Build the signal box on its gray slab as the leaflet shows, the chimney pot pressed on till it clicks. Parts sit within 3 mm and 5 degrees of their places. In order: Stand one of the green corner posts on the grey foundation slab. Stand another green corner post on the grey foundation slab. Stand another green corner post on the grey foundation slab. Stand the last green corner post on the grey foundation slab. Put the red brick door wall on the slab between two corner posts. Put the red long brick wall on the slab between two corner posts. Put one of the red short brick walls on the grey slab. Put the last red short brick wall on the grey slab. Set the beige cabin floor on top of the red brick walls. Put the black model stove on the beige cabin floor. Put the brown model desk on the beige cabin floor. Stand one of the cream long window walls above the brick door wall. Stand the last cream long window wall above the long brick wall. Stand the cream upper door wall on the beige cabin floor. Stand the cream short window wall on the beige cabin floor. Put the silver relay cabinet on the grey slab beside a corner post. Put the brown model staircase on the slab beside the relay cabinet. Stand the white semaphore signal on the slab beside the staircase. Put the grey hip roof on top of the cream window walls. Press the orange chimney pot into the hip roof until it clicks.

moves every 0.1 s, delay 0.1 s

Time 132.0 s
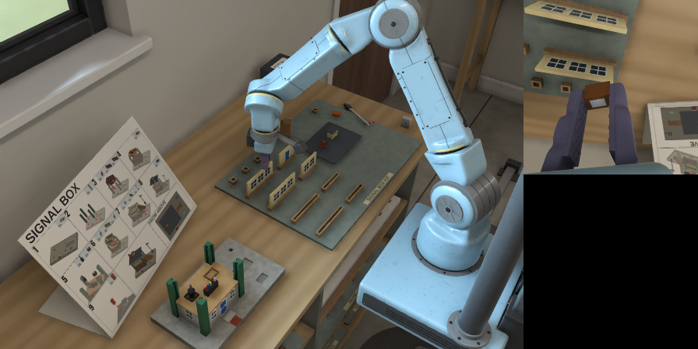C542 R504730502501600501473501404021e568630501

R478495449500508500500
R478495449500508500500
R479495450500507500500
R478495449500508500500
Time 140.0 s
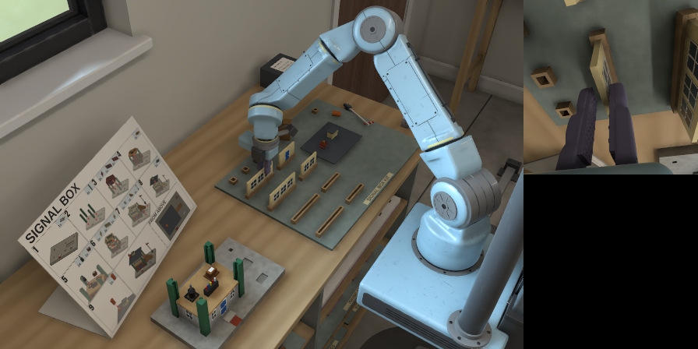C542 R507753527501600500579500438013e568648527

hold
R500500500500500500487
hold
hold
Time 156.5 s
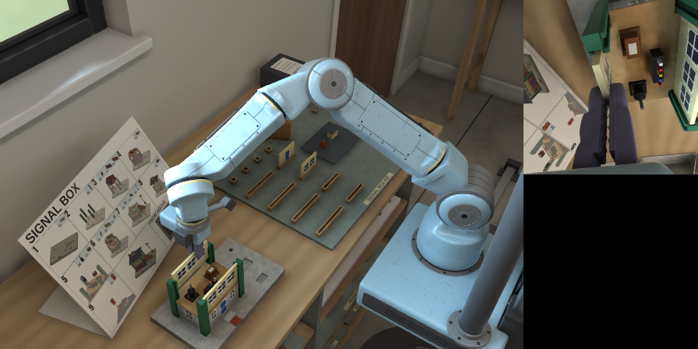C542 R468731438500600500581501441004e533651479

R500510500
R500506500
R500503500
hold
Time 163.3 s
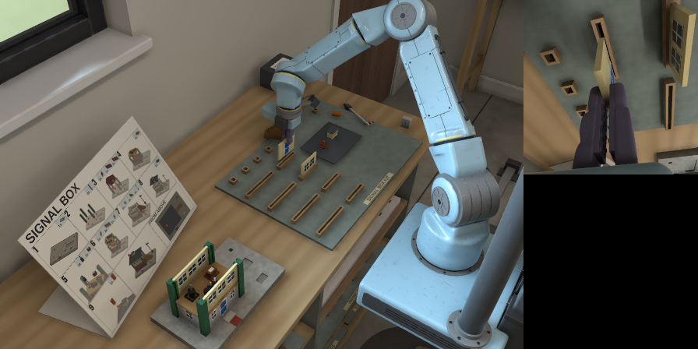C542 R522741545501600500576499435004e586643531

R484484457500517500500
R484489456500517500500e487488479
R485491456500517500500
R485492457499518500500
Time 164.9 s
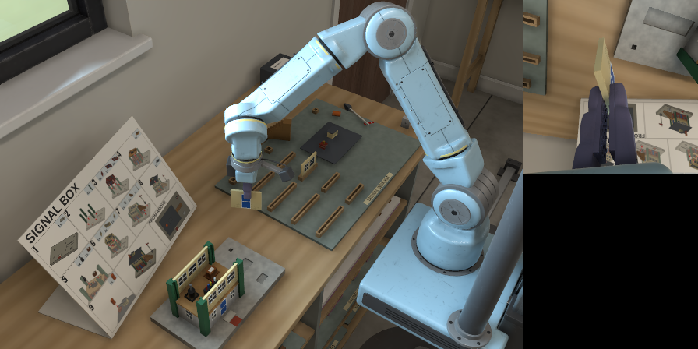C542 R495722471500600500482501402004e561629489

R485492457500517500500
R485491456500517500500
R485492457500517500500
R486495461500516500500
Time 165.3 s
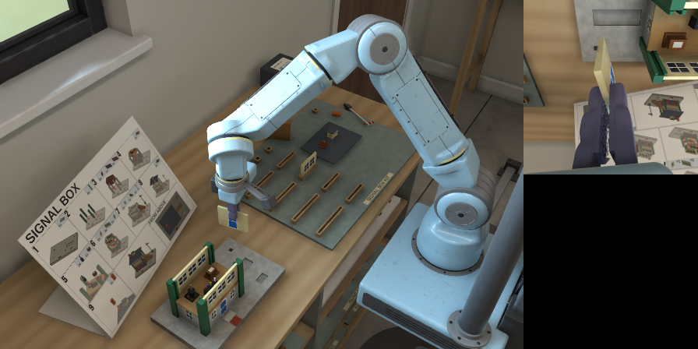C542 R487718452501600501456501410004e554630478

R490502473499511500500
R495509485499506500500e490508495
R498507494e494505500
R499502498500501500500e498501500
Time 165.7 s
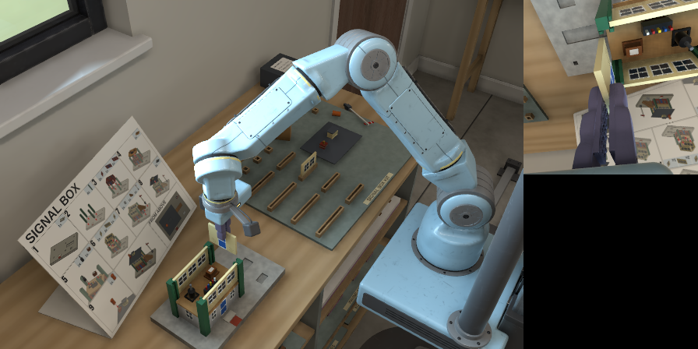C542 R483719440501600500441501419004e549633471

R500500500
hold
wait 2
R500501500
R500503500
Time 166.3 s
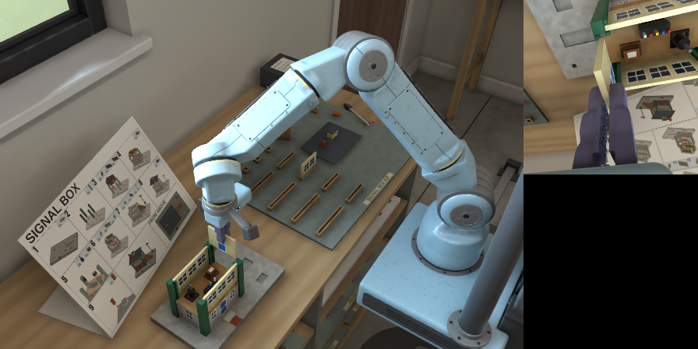C542 R482719439501600500440501420004e548634471

R500504500
R500504500
R500504500
R500505500
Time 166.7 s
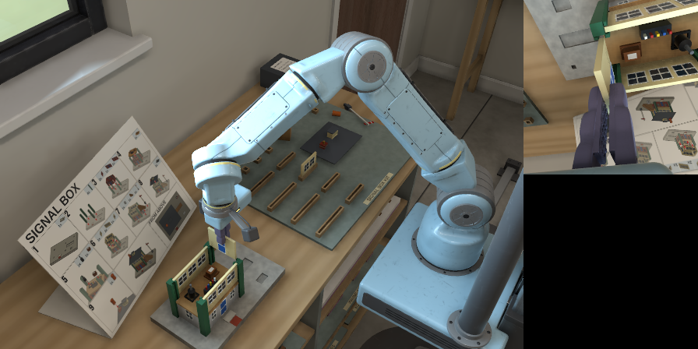C542 R482721439501600500440501420004e547634471

R500505500
R500504500
R500503500
hold
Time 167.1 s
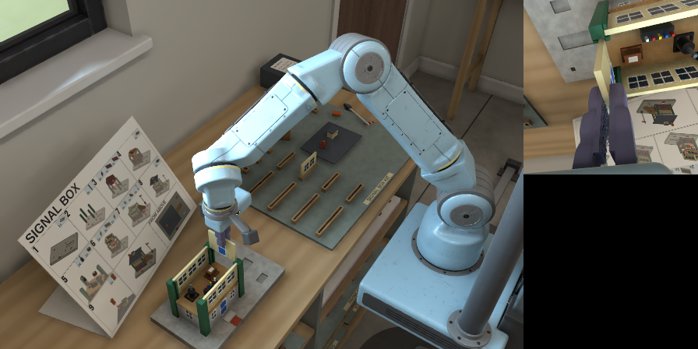C542 R482723439501600500440501420004e547635471

R500500500
hold
hold
R500507500
R500515500
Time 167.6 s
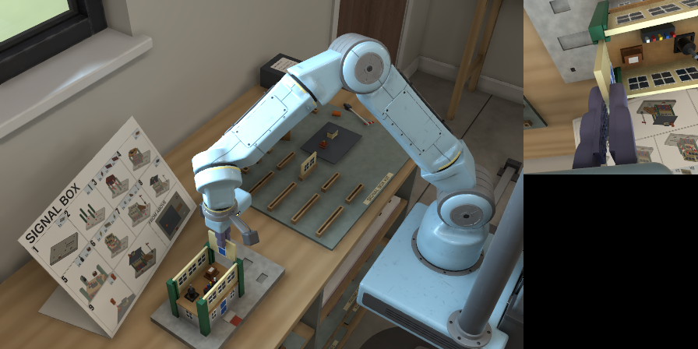C542 R482724439501600500440501420004e546635471

R500520500501500500500
R500520500
R500518500
R500514500
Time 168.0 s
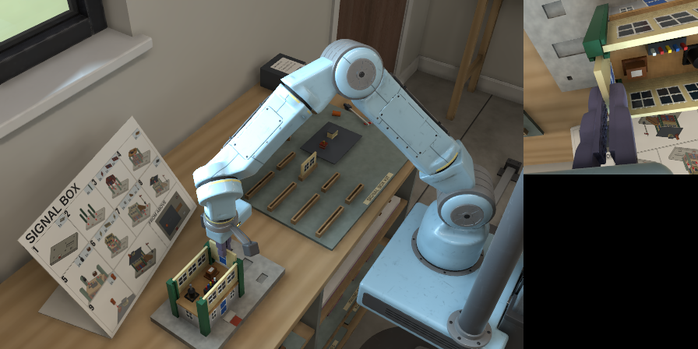C542 R482733439501600501440501420004e543638471

R500509500
R500506500
hold
hold
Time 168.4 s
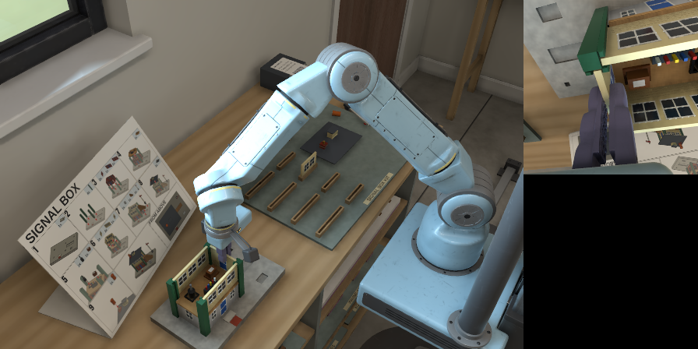C542 R482735439501600501440501420004e542639471

hold
R500500500500500500510
R500500500500500500507
hold
hold
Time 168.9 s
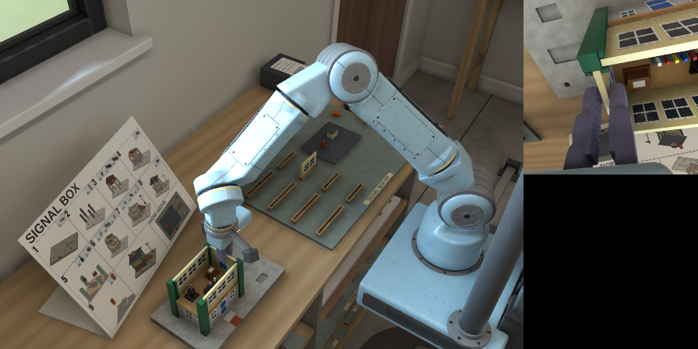C542 R482735439501600501440501420013e542639471

hold
R499500499
hold
hold
hold
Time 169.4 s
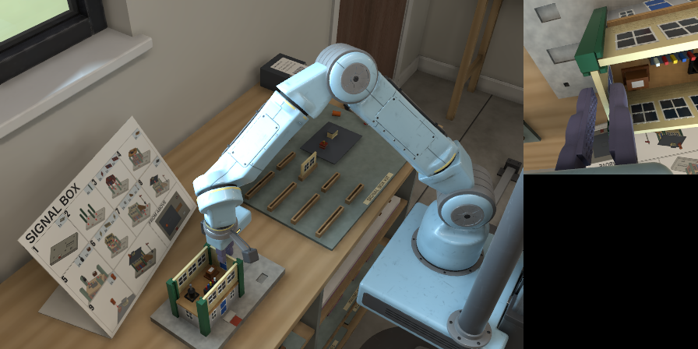C542 R482735439501600501440501420013e541640471

R500491500
R501482501500501500500
R506476509500505500500
R510477520500509500500e520485512
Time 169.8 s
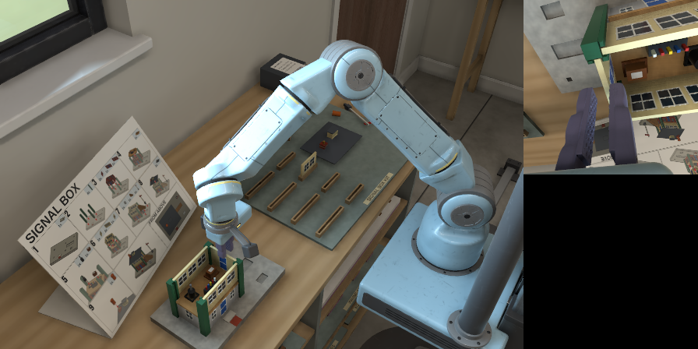C542 R483729440501600501438501422013e545636471

R515487530500514500500
R519500535500517500500
R520506538500518500500
R520506538499517500500
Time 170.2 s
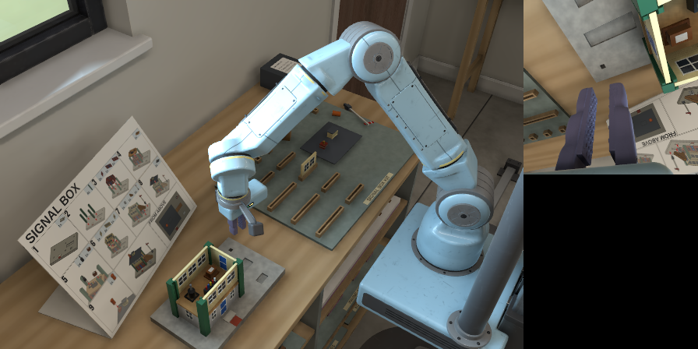C542 R491727455500600501421501438013e554630477

R520506538500517500500
R520506538500518500500
R519506538500518500500
R520506539500518500500
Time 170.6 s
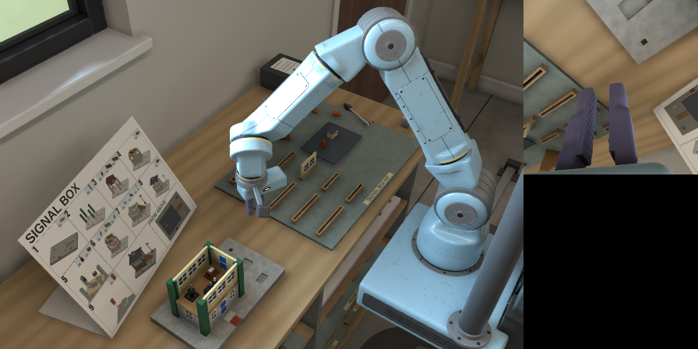C542 R499729469500600500409500459013e560627480

R520506537500517499500
R520506538500517499500
R519506538500517500500e512497514
R520506538500518500500
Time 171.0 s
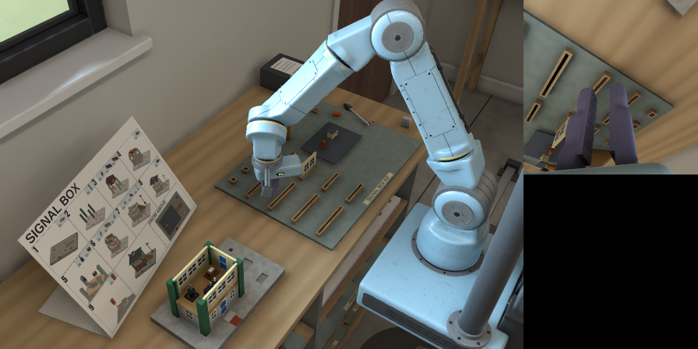C542 R508732486501600500401501484013e566625485

R520506538500518500500
R520506538500518500500
R520506538500517500500
R520506538500517500500
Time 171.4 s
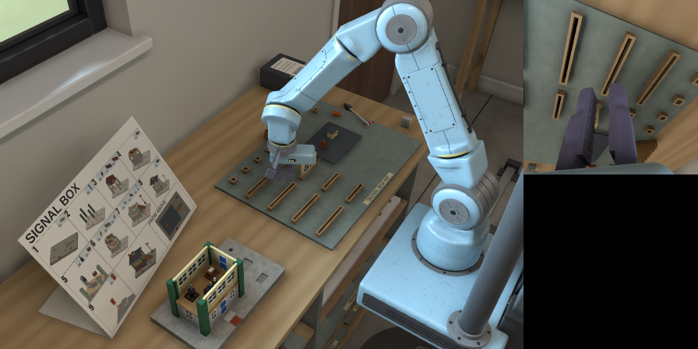C542 R517735502501600500401501512013e570624490

R520506538500518500500
R519506538500518500500
R520507539501518500500
R520507538501517500500
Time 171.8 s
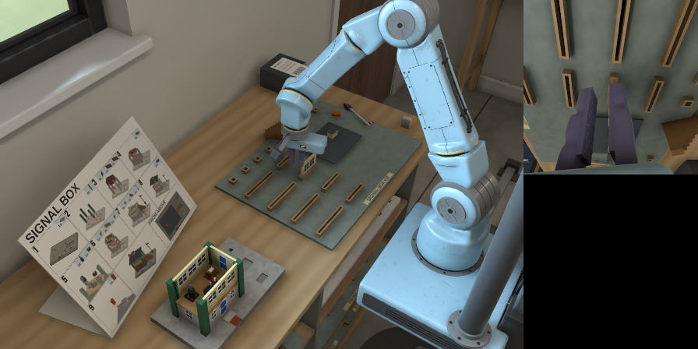C542 R526737519500600500408500538013e574625496

R520507536500517500500e507505518
R518507534500516500500e506506519
R512510524500511500500
R507513513500506500500
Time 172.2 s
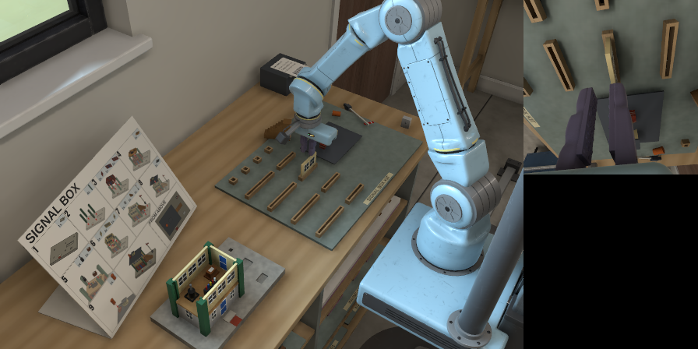C542 R534740534500600500419500559013e577627503

R503510506
R501503501500501500500
hold
hold
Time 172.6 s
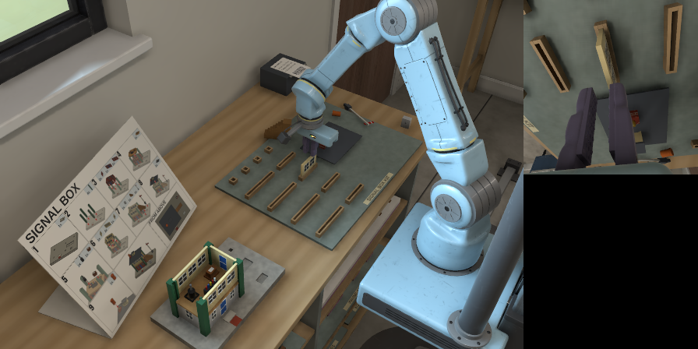C542 R535744536500600500422500562013e576629506

hold
R500509500
R499517500
R499521501
R500519500
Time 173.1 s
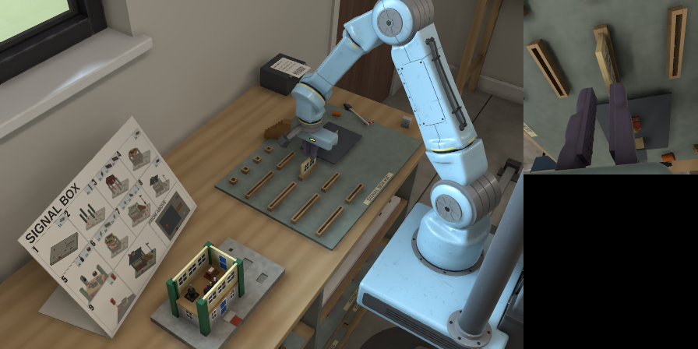C542 R535747536500600500422500562013e574631508

R501511499
R501503499
R501500499
hold
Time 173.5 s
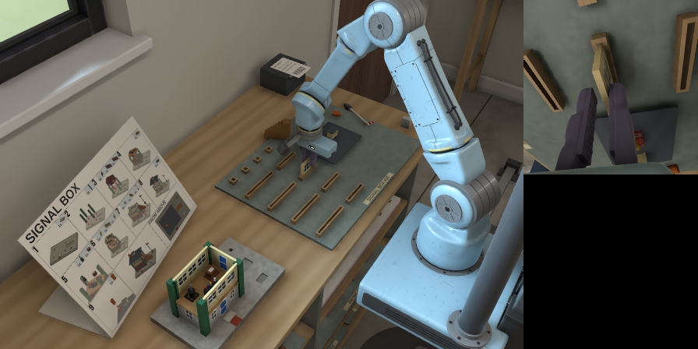C542 R535753536500600500422500562013e571633510

R500500500
R501499500500500499487
hold
hold
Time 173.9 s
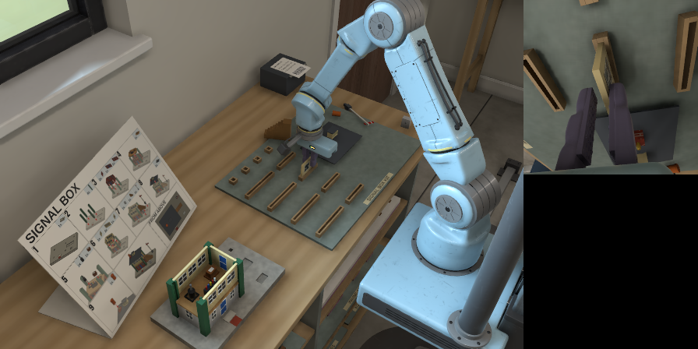C542 R536752535501600500422501562011e571633510

hold
hold
hold
hold
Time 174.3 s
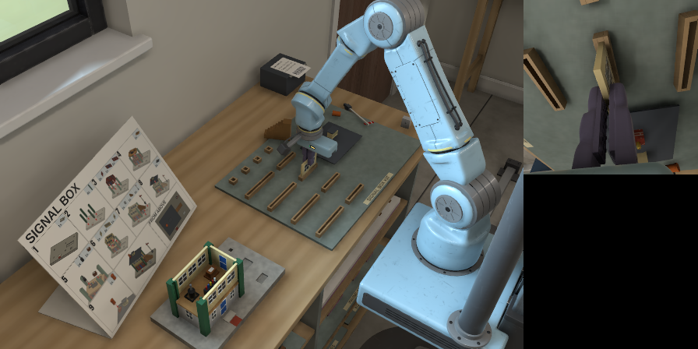C542 R536752536501600500422501562004e571633510

hold
R500491500
R499480499500499500500
R497469494500497500500
R492464487500495500500
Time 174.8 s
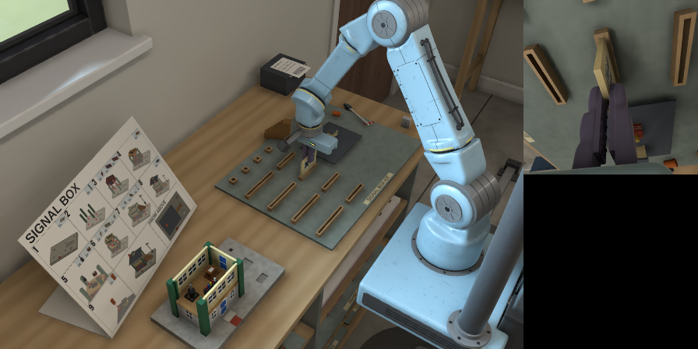C542 R536748535501600500421501562004e573631508

R485467474500491500500
R479475462500486500500
R475483456500483500500
R474487455500483500500e496495483
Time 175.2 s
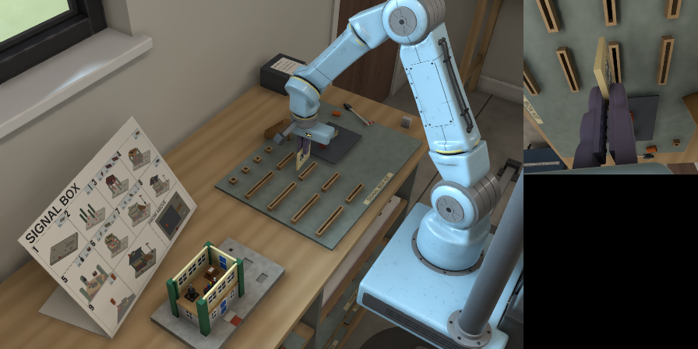C542 R529735525501600500414501550004e577624497

R474489455500483500500e495497485
R474489454500483500500e493498484
R474489453500483500500
R474489453500483500500
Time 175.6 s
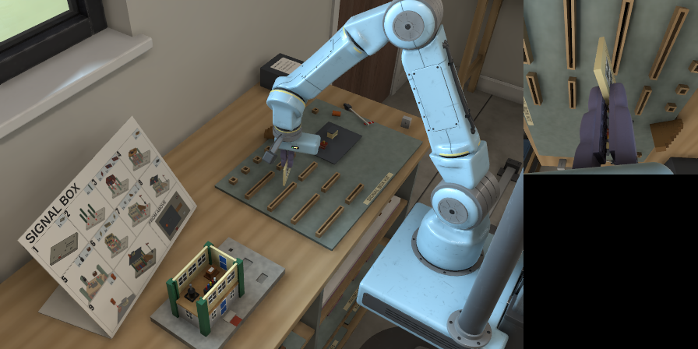C542 R516729502501600501403501523004e573622488

R474489454499483500500
R474490455499483500500
R474490455500483500500
R474489454500483500500
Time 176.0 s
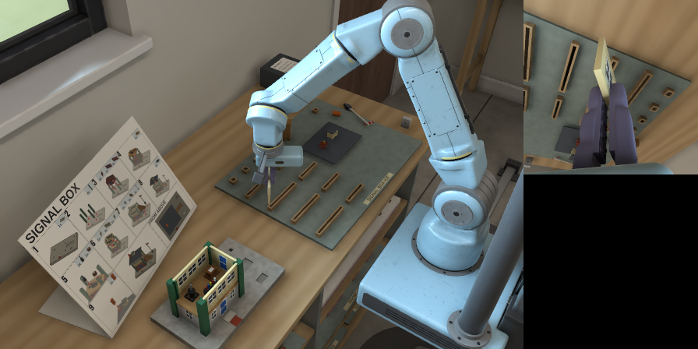C542 R505724483501600500400501497004e567623482

R474489454500483501500
R474489455500483501500e482508490
R474489454500482500500
R474490454500482500500
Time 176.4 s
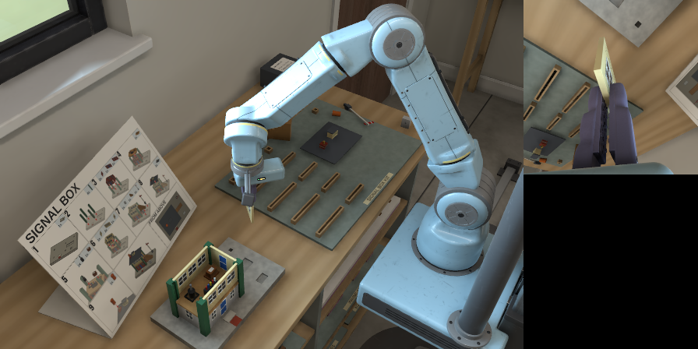C542 R493719463501600501404501471004e559627476

R475490454500483500500
R474489454500483500500
R474490455500483500500
R474490455500483501500
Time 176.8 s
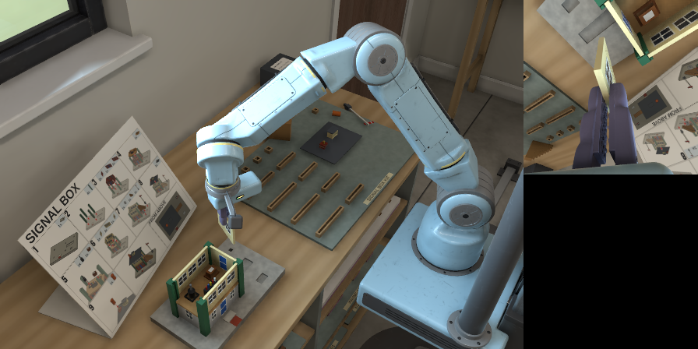C542 R481714443501600501416502446004e549633469

R474490454499483501500
R475493455499484500500e474524478
R476503458500484500500e473528477
R479515464500486500500
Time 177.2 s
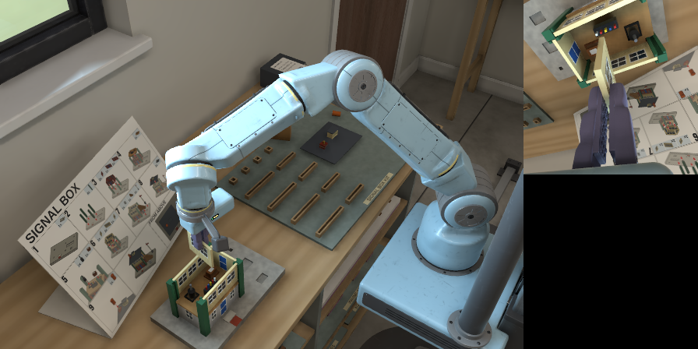C542 R471711425501600501430501429004e540640461

R487520477500492501500
R495520492500497501500
R499511499
R500504500
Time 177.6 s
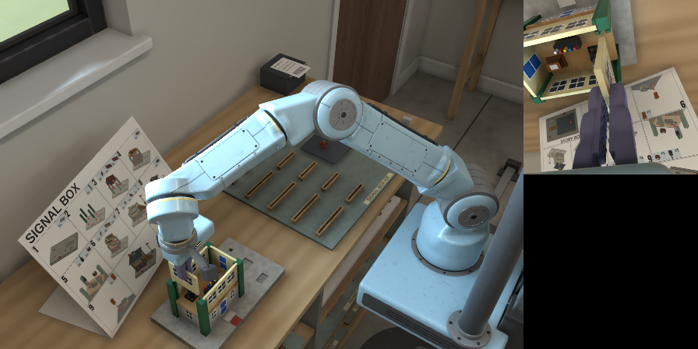C542 R465719415500600501441501419004e532649455

hold
hold
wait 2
R500501500
R499503500
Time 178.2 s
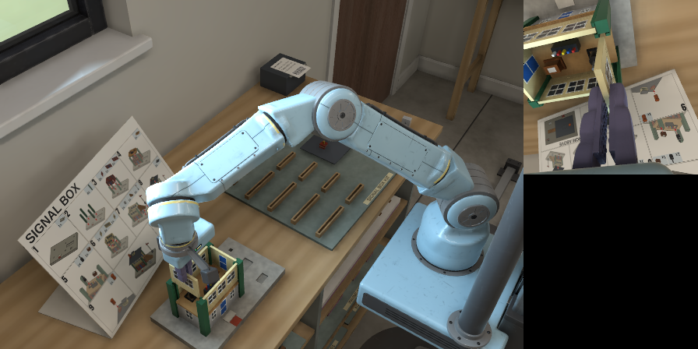C542 R465719415500600501441501420004e532649455

R499505500
R500506500
R501506500
R500506501
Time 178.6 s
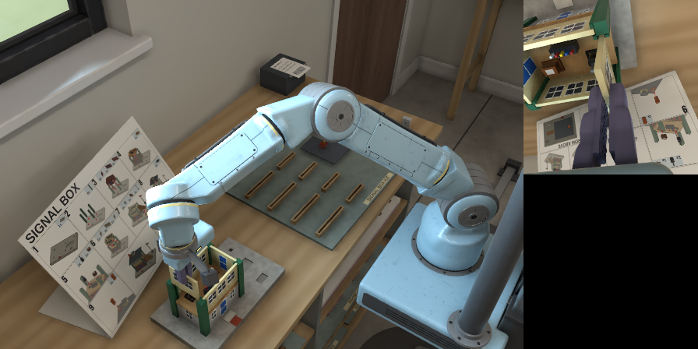C542 R464721415500600501441501419004e532650455

R500504501
R500502500
hold
hold
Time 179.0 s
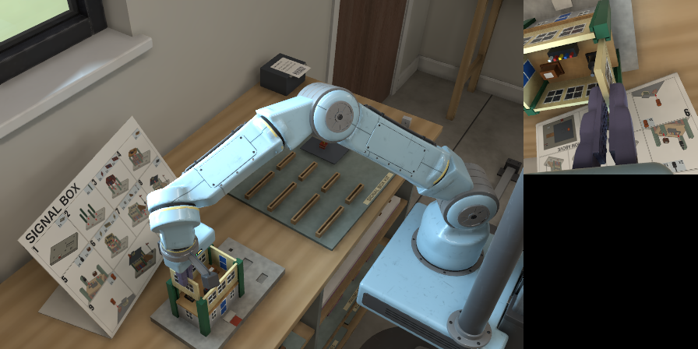C542 R465723415500600501441501420004e532650455

hold
R500507500
R500515500
R500520500
R500520500
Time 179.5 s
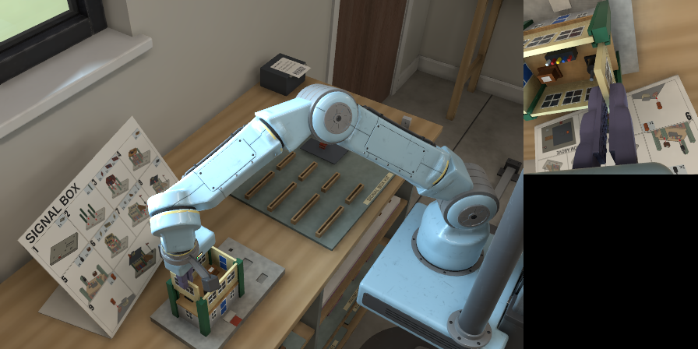C542 R464726415500600501441501420004e531651455

R500517500
R500514500
R500510500
R500506500
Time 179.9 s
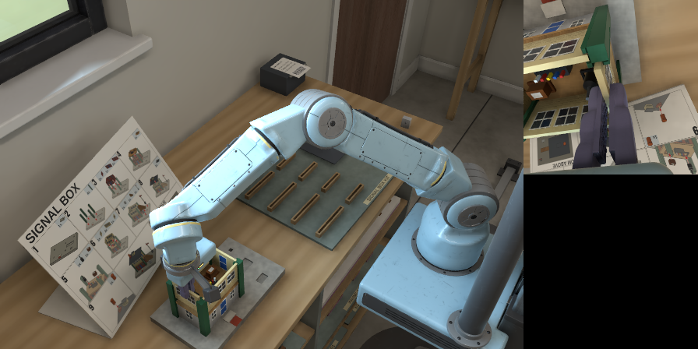C542 R464733415500600501441501420004e529654455

R500503500
hold
hold
R500500500500500500510
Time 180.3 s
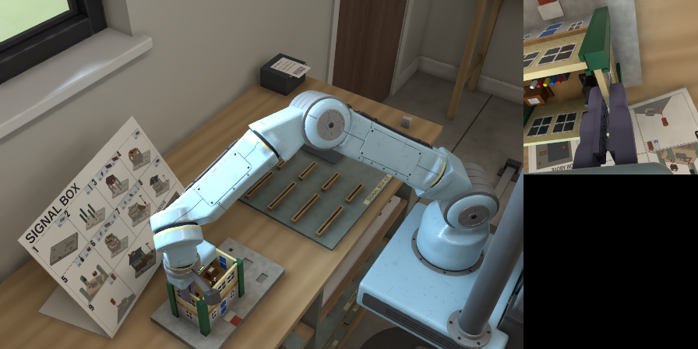C542 R464735415500600501441501420004e528655455

R500500500500500500507
hold
hold
hold
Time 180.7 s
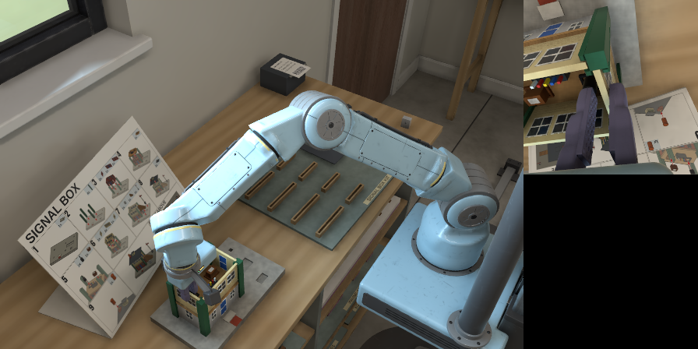C542 R464735415500600501441501420013e528655455

hold
R499500499
hold
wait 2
R500491500
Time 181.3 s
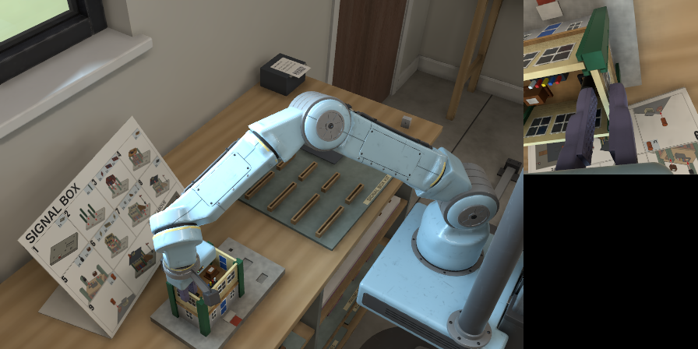C542 R464735415500600501441501420013e528655455

R501480501
R506470507e511484508
R513468515500500500511e516477515
R523478527e522472523
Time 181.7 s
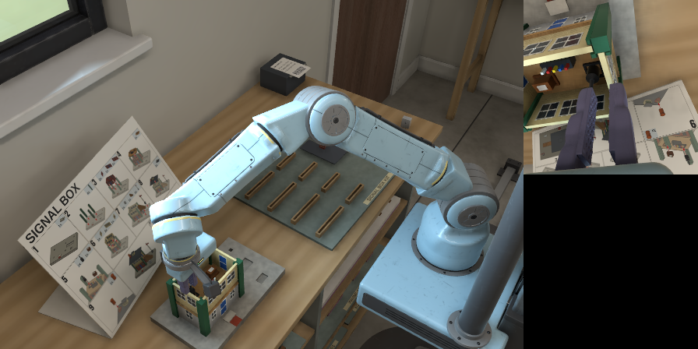C542 R466726417500600501441501420013e533648458

R531492535
R534501541500499500500
R534505541
R535506541
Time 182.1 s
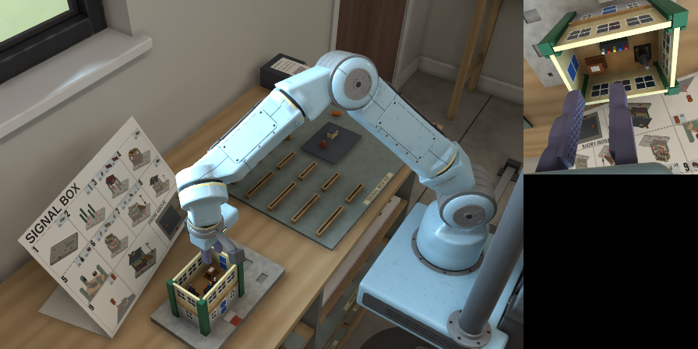C542 R478722430500600501441500419024e542639467

R534506540
R534506540
R535506541500499499500
R534506541e527486521
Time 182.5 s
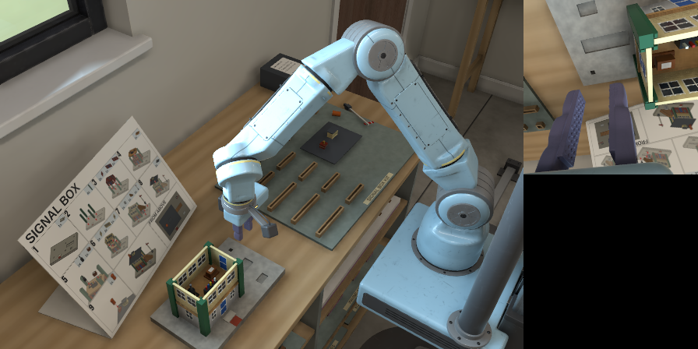C542 R493725447500600501441500419024e555629476

R534506542
R534506542
R535507541
R534507541500499500500
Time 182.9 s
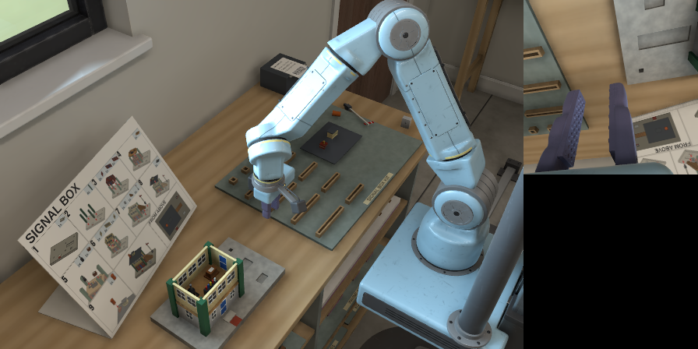C542 R511728467500600500442501419024e570622485

R534506541
R535506541
R535506541
R534506541
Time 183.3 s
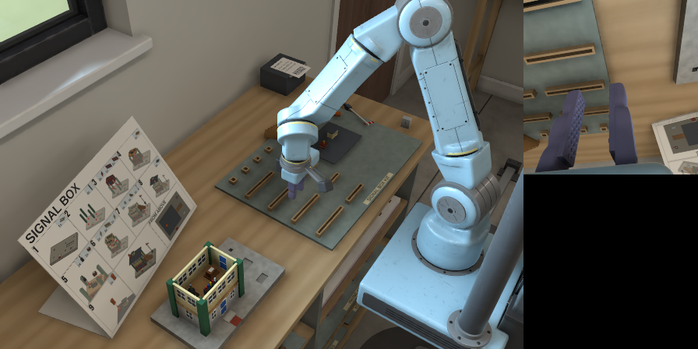C542 R526731485500600500442500418024e581619489

R535506542e523498513
R534507541
R534507542500499499500
R535506541
